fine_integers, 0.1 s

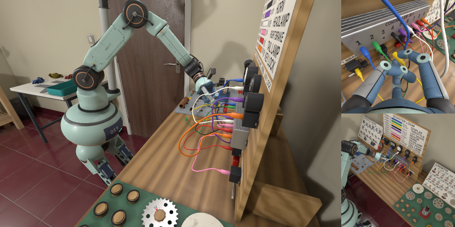R 599 74 1011, 61 -64 -47, -79 -52 -32, 18, tips 0 28 102, 12 0 143, -11 0 142. Base. Camera 658 -554 1305, -35 80 -48, 92 38 -4
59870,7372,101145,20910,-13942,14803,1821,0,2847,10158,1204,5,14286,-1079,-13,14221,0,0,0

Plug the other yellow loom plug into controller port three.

62477,6582,100846,20920,-14015,14886,317,0,2838,10165,-598,-200,13407,610,-208,13361,-1,-3,-1
